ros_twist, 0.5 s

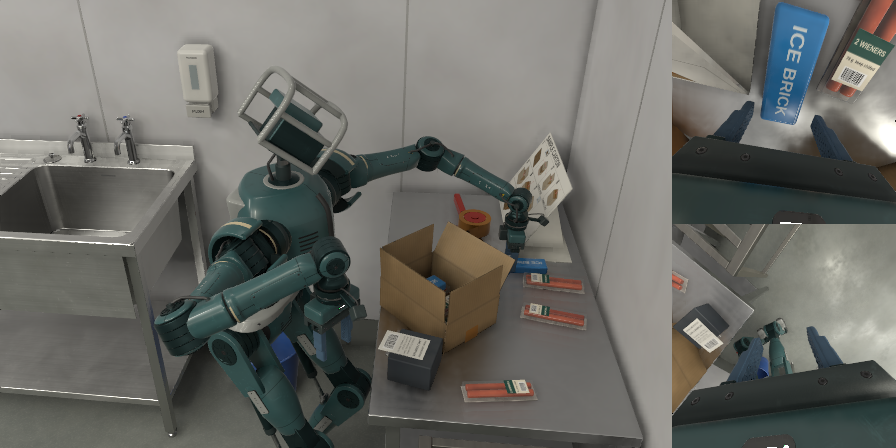R 343 -348 303, 1 0 -100, -26 -96 0, 62. L 517 496 39, -2 0 -100, 35 -94 0, 80. Base. Camera 806 -1215 1174, -40 76 -52, 89 45 -2

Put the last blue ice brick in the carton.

right_twist: {linear: {x: 0.000, y: 0.000, z: 0.000}, angular: {x: 0.00, y: 0.00, z: 0.00}}
right_gripper: {position: 0.062}
left_twist: {linear: {x: -0.001, y: 0.000, z: -0.052}, angular: {x: 0.00, y: 0.00, z: 0.00}}
left_gripper: {position: 0.080}
cmd_vel: {linear: {x: 0.000, y: 0.000}, angular: {z: 0.000}}
